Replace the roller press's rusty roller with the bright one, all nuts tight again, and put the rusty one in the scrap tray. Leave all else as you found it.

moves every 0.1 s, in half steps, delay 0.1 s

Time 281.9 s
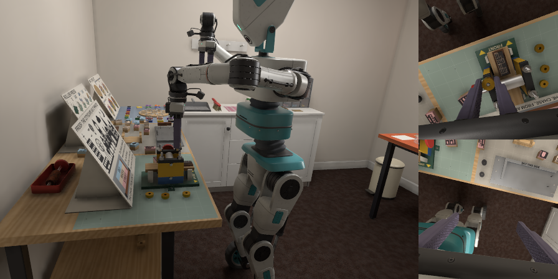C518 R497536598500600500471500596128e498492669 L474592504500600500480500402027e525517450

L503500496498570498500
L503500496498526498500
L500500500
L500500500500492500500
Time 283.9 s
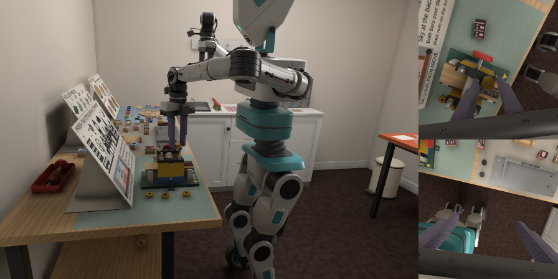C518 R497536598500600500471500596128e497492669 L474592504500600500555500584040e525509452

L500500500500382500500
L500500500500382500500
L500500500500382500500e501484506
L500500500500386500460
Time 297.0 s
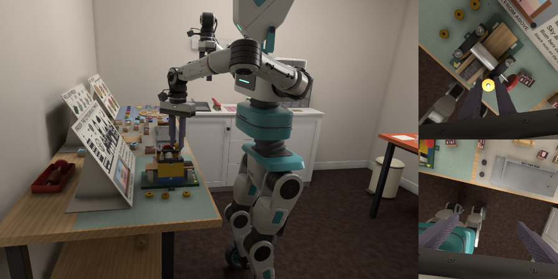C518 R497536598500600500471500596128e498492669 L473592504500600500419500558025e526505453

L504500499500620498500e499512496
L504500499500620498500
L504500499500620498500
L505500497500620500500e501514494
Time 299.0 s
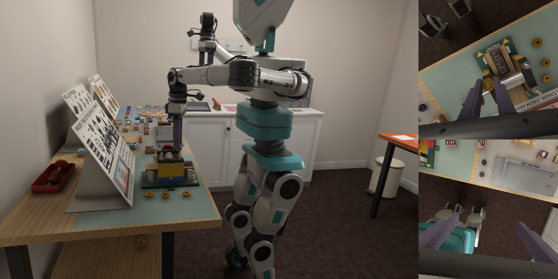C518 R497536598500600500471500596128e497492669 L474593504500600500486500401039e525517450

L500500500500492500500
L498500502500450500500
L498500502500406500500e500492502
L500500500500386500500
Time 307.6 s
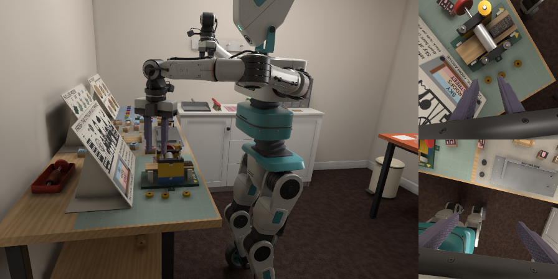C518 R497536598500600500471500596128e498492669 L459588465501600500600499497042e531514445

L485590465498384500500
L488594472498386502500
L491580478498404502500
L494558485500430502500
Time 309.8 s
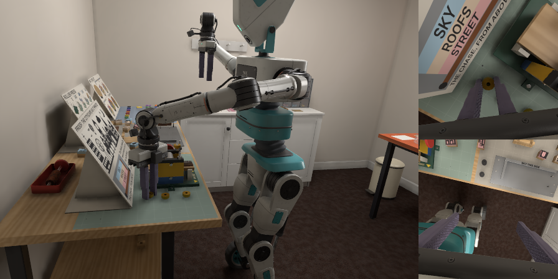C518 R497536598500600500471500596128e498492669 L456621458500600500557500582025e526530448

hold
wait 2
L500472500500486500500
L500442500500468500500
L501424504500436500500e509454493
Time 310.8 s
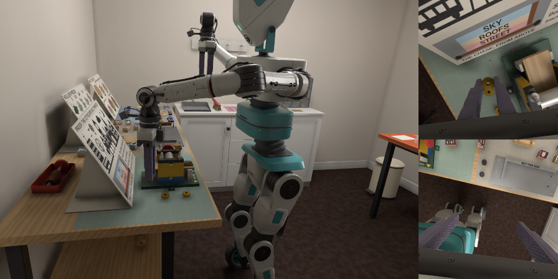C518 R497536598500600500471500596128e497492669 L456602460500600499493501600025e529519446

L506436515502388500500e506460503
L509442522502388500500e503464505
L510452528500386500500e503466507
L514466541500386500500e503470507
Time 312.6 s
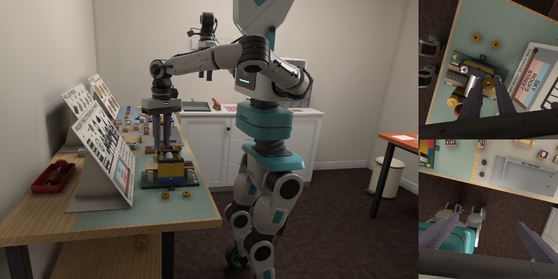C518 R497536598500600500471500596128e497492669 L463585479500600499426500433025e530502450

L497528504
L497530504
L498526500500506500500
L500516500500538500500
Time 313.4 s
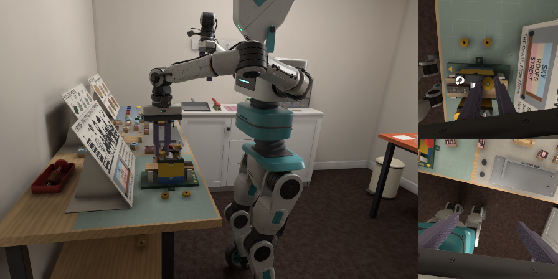C518 R497536598500600500471500596128e497492669 L463591479500600500408500462025e529506449

hold
L500502500500508500500
L502502500500550500500
L502504498500594500500
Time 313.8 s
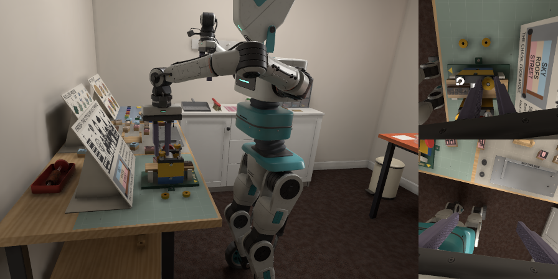C518 R497536598500600500471500596128e498492669 L463592479500600499403500478025e529507449

L502504498500614500500e501512494
L502504498500620498500
L502504498500620498500
L502502498500618500500e503510494
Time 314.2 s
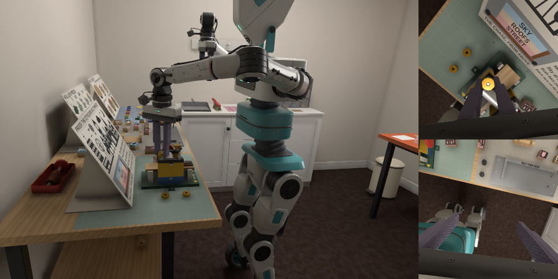C518 R497536598500600500471500596128e497492669 L463592479500600500421500561025e530510447

L502502498500620498500
L502502498500620498500e501512496
L503502496500618500500
L503502496500618500500e501510496
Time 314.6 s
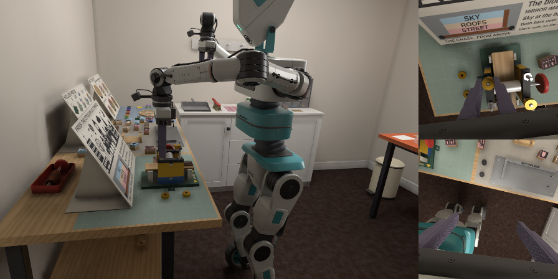C518 R497536598500600500471500596128e498492669 L463592479500600500487500599025e530511447

L503502496500618498500
L503502496500618498500e500508498
L503500496500618500500
L503500496500618500500e498504500
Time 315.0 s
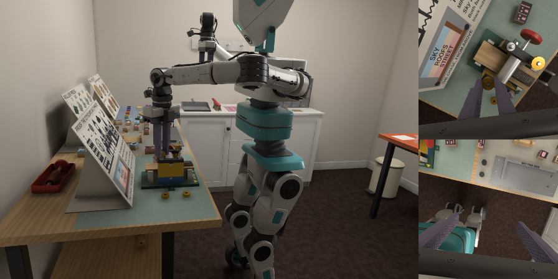C518 R497536598500600500471500596128e498492669 L463592479500600500569500572025e530513446

L503500496498618498500
L500500498498618500500
L500500498500618500500e500508498
L500500498500620500500
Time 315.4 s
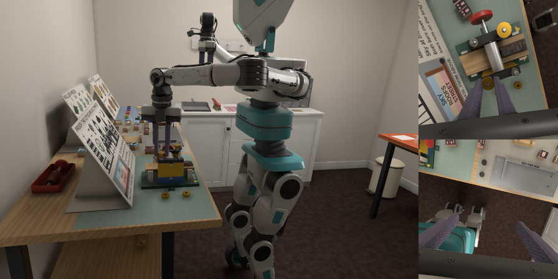C518 R497536598500600500471500596128e497492669 L463592479500600500598500479025e530516446

L500500498500620500500e500502500
L500500498500618500500
L502500498500618500500
L502500498500618500500e498506500
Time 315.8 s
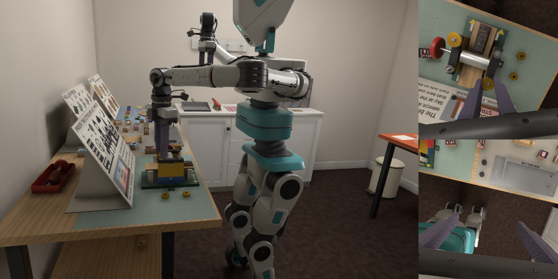C518 R497536598500600500471500596128e498492669 L463592479500600500554500416025e530517446

L502500498500618500500
L502500498500610500515
L502500498498568500500
L502500498498524500500
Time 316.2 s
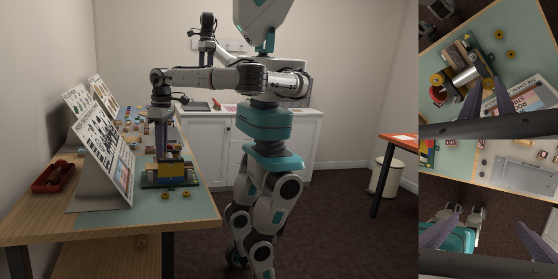C518 R497536598500600500471500596128e498492669 L463592479500600500475500403027e530519445

hold
L498500502500492500500
L500500500500450500500e500490502
L502500500500406500500
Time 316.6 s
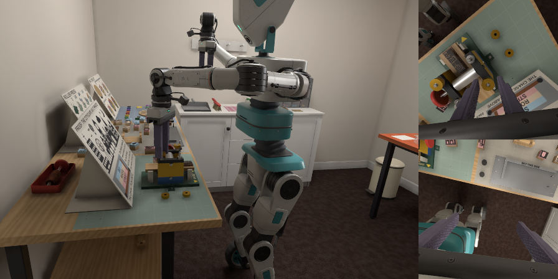C518 R497536598500600500471500596128e498492669 L463592479500600499478499402040e530519445

L502500500500386500500
L500500500500382500500e500490502
L498500500500380502500
L500500500500380502500
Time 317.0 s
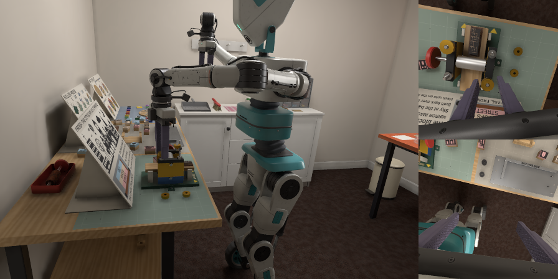C518 R497536598500600500471500596128e497492669 L463592479501600500559499419040e530517446

L502500500500382500500e502492500
L500500500500382500500
L498498500500382500500
L500500500500382500500e500492502
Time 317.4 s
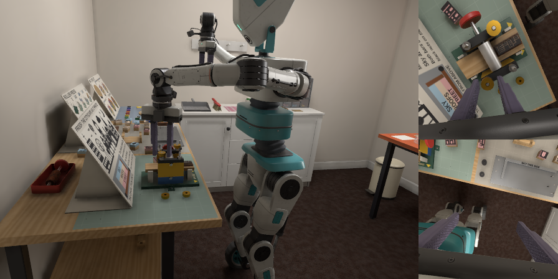C518 R497536598500600500471500596128e497492669 L463592479500600500600500496040e530515446

L500500500500382500500
L500500500500382500500e497490504
L500500500500382500500
L500500500500382500500
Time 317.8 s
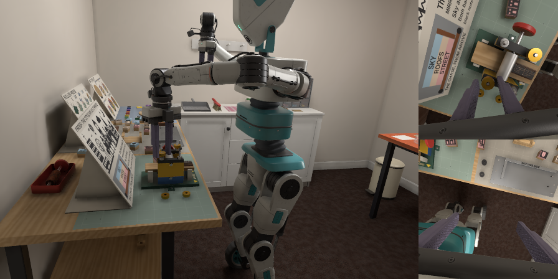C518 R497536598500600500471500596128e497492669 L463592479500600500565500576040e530514446

L500502500500382500500e499488504
L500500500500382500500
L500498500500382500500
L500500500500382500500e497488506
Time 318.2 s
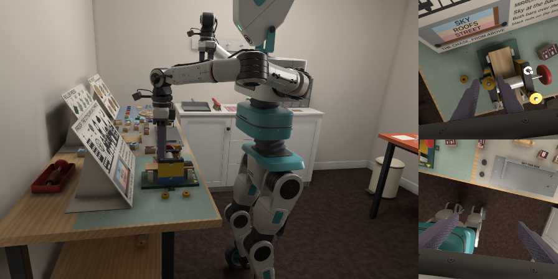C518 R497536598500600500471500596128e497492669 L463592479500600500481500598040e530512447

L500500500500380500500
L500500500500386500460
L500500500500408500500e499490504
L500500500500434500500
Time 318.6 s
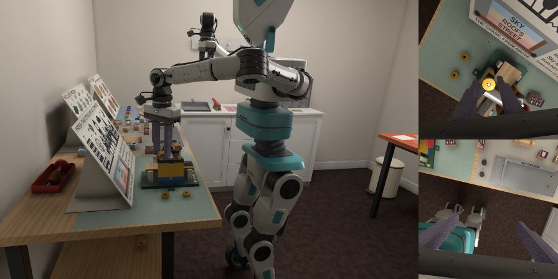C518 R497536598500600500471500596128e497492669 L463592479500600500413500550040e530510447

L500500500500464500500
L500500500
hold
hold
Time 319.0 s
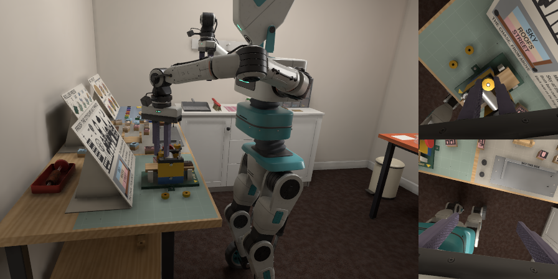C518 R497536598500600500471500596128e497492669 L463592479500600500404500529025e529508448

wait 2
L502500498500550500500
L502500498500600500500e501508496
L502500498500618498500
L502500498500620500500
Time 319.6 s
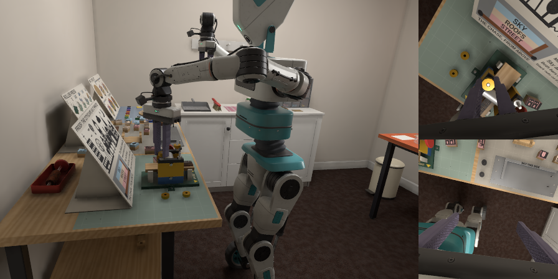C518 R497536598500600500471500596128e498492669 L463592479500600500421500561025e530510448

L502500498500620500500e501510496
L502500498500618498500
L502500498500618498500e500508498
L502500498500620498500
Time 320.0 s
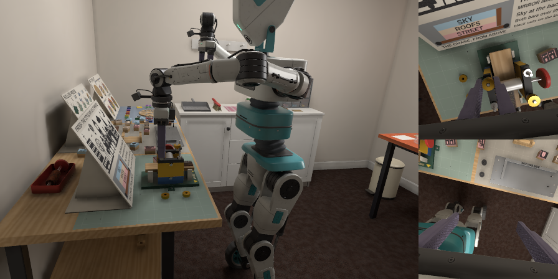C518 R497536598500600500471500596128e497492669 L463592479500600500509500600025e530513447

L502500498500620500500e500508498
L502500498500620500500
L502500498498620498500
L502500498500620500500e500506498
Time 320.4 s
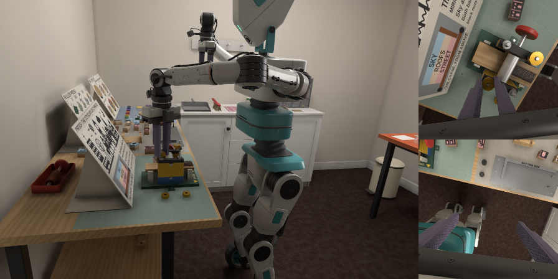C518 R497536598500600500471500596128e498492669 L463592479500600500584500554025e530515446

L502500498500620500500
L503500496498620500500
L502500498500620500500e500506498
L502500498500618500500
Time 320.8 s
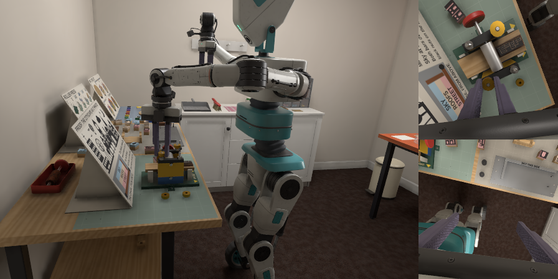C518 R497536598500600500471500596128e498492669 L463592479500600500598500479025e530516446

L502500498498618500500e500502500
L502500498500620500500
L502500498500620500500
L502500498500612500515e498506500
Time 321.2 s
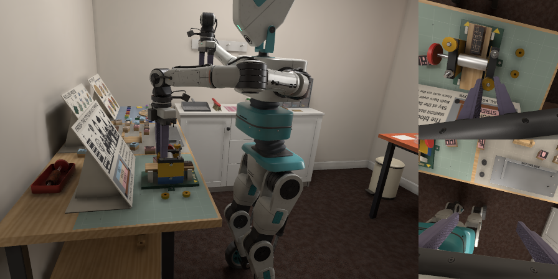C518 R497536598500600500471500596128e497492669 L463592479500600500534500406025e530518445

L502500498500570498500
L502500498500526500500
hold
L498500500500492500500
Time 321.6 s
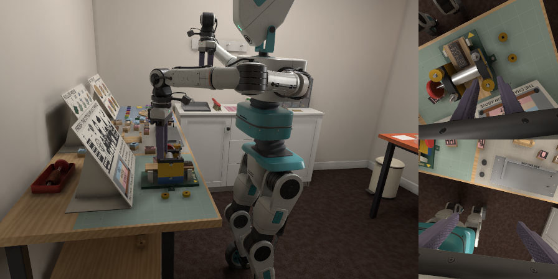C518 R497536598500600500471500596128e497492669 L463592479500600500492500400040e530518445

L498500502500450500500
L500500502500406500500e497490504
L500500500500386500500
L500498500500382500500
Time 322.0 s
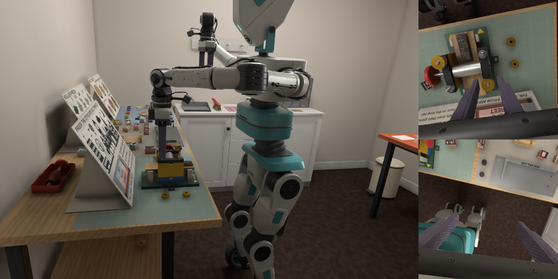C518 R497536598500600500471500596128e497492669 L463592479500600500529500404040e530517445

L500500498500380500500e500490502
L500500498498380500500
L500498502500382500500
L500500502500382500500e500492502
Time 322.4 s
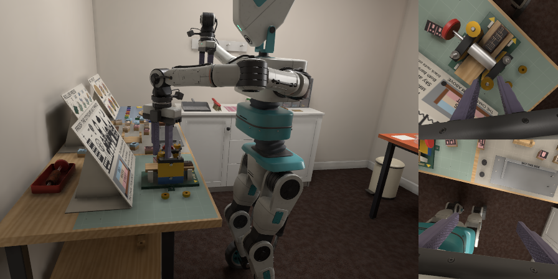C518 R497536598500600500471500596128e498492669 L463592479500600500593500463040e530516446

L500502500500382500500
L500500500500382500500
L500500500500382500500e500492502
L500500500500382500500
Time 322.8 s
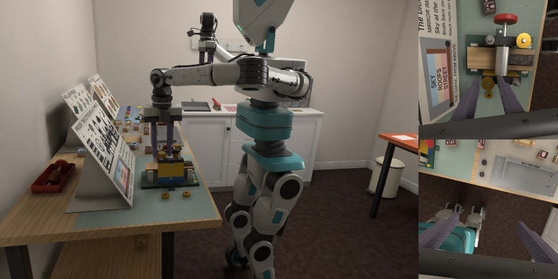C518 R497536598500600500471500596128e497492669 L463592479500600500581500559040e530514446

L500500500500382500500e499486504
L500500500500382500500
L500498500500382500500
L500500500500382500500e500494502
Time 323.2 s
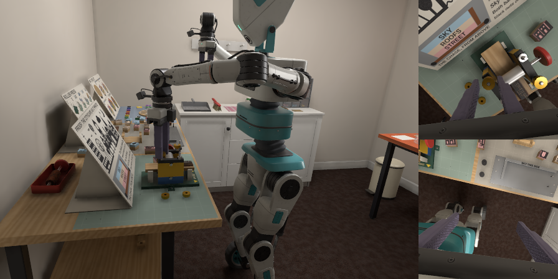C518 R497536598500600500471500596128e497492669 L463592479500600500504500600040e530512447

L500500500500382500500
L500500500500382500500e499488504
L500500500500380500500
L500500500500380500500e499484506
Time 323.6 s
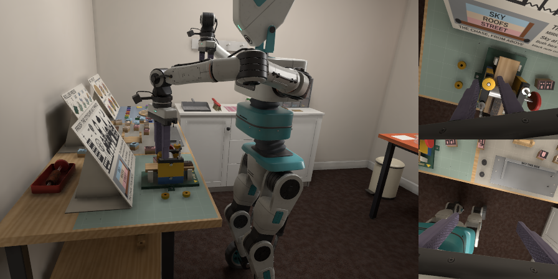C518 R497536598500600500471500596128e497492669 L463592479500600500424500566040e530510447

L500500500500382500500
L500500500500382500500
L500500500500382500500e499486506
L500500500500390500460
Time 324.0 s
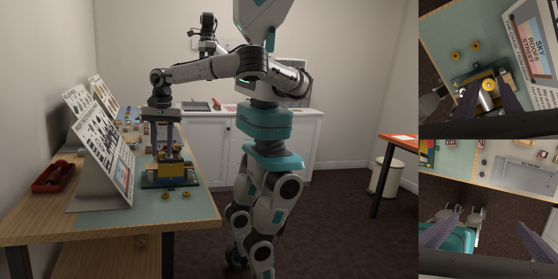C518 R497536598500600500471500596128e497492669 L463592479501600500402501481040e529507449

L500500500500428500500
L500500500500470500500
L500500500500492500500
hold
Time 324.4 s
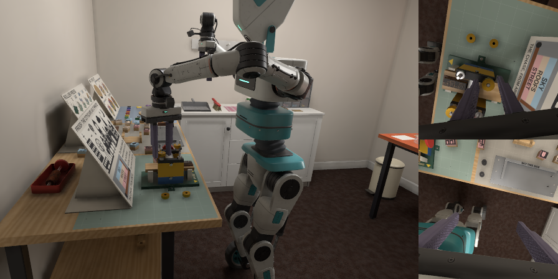C518 R497536598500600500471500596128e497492669 L463592479501600500419501441040e529506449

hold
hold
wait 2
L500500500500550500500
L500500500500600500500e501508496
